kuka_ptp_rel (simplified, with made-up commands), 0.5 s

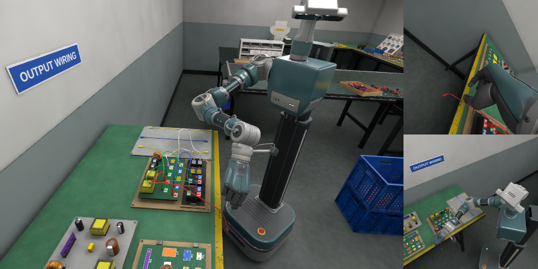R joints 65 9 -75 92 38 -71 28, 548 173 871, 15 -10 -98, 67 74 3, 10, tips 15 29 124, 15 65 125, 7 43 74, -10 40 66, -22 39 59. Torso joints 653. Base. Camera 942 457 1425, -55 -64 -54, -78 62 5

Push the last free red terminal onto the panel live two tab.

PTP_REL {A1 -1.33, A2 -0.21, A3 2.03, A4 0.13, A5 1.27, A6 -1.24, A7 -1.86}
GRIP(10.1)
